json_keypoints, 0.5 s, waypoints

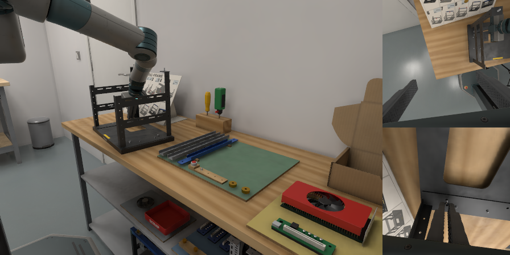R 591 187 848, 1 50 -87, -100 3 0, 8. L 472 400 1306, 0 0 -100, 0 -100 0, 128. Base. Camera 29 -1058 1219, 59 74 -31, 78 -63 0
{"right": {"points": [589.2, 127.2, 952.5, 604.7, 186.5, 848.3, 576.9, 187.2, 848.3]}, "left": {"points": [472.6, 400.1, 1426.1, 472.4, 326.1, 1306.1, 472.3, 474.1, 1306.1]}, "base": [0.0, 0.0, 0.000]}

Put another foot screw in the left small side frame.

{"right": {"points": [589.1, 126.7, 944.5, 600.8, 186.1, 840.4, 580.8, 186.6, 840.4]}, "left": {"points": [472.7, 400.0, 1426.0, 472.5, 326.1, 1305.9, 472.4, 474.1, 1306.1]}}
